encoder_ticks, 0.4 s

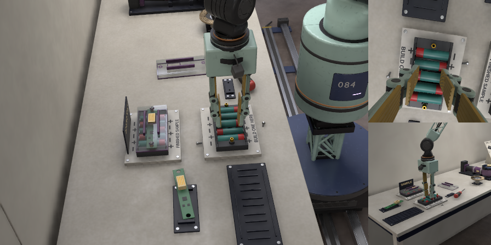R joints 46 27 120 0 33 134, 468 -452 70, 0 0 -100, 0 -100 0, 46. Torso joints 39. Camera 1418 -556 933, -74 -1 -68, 4 100 -6
2570,2352,3413,2047,2426,3574,46,39

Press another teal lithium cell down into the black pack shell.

2572,2344,3414,2047,2431,3572,46,39
